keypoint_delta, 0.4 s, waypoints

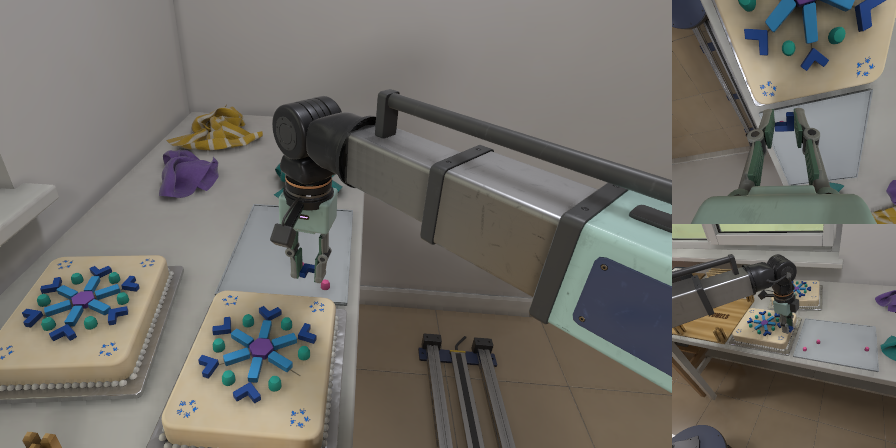R -28 436 550, 0 100 0, -97 0 26, 25. Base. Camera 538, 2 54 84, 100 -3 0

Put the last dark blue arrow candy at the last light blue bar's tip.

R502501385497499513503499485 B500500500
